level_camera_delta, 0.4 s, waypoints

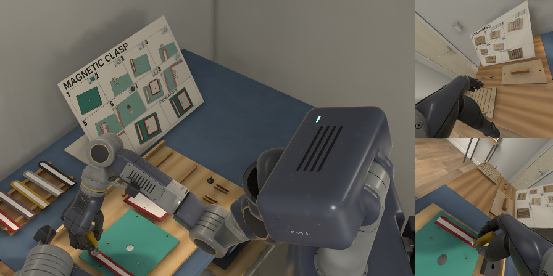R -268 1091 799, 6 100 6, -61 8 -79, 10, tips 15 33 124, 23 58 125, 6 57 126, -10 42 56, -22 42 51. L -341 900 461, 0 100 0, 100 0 0, 96, tips 15 12 123, 21 -106 124, 4 -106 125, -13 -107 122, -28 -104 102. Base. Camera 1167, 0 69 73, 100 0 0

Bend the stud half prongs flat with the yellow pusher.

R505507506486500511490t503521493i498488495m499491495r500499500l501499501 L500500500 B500500500
